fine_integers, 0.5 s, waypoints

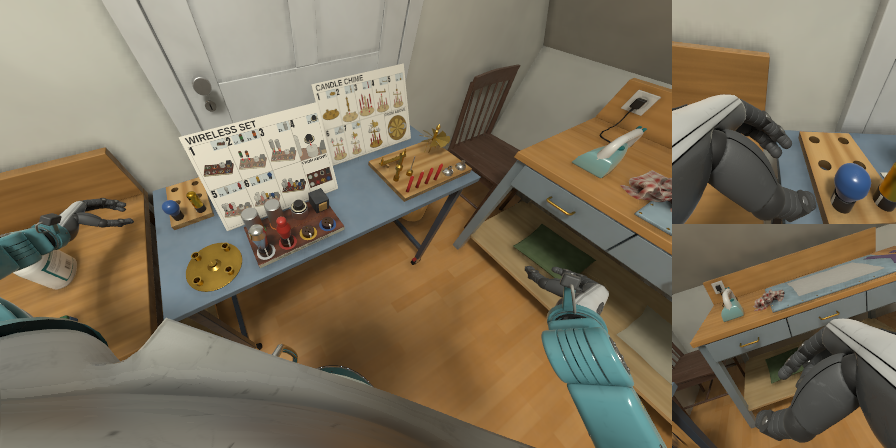R 450 -344 178, 81 21 -55, 25 -97 0, 25, tips 15 19 124, 15 75 126, 6 44 74. L 351 717 123, 67 -37 -64, -52 -85 -7, 51, tips 15 -14 124, 21 -80 125, 4 -80 126. Base. Camera 123 21 626, 58 17 -80, 28 -96 0
45015,-34422,17819,-26407,-3336,-14281,2549,1463,1882,12407,1495,7478,12551,646,4384,7394,35147,71667,12295,25849,-7775,12338,5148,1498,-1364,12438,2108,-8022,12531,427,-8003,12556,0,0,0

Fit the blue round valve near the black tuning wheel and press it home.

44993,-34435,17839,-26407,-3334,-14281,2565,1479,1890,12409,1485,7481,12549,643,4381,7401,38152,69654,9288,25861,-7761,12334,5171,1507,-1346,12438,2104,-8061,12532,423,-8006,12552,-1,4,0
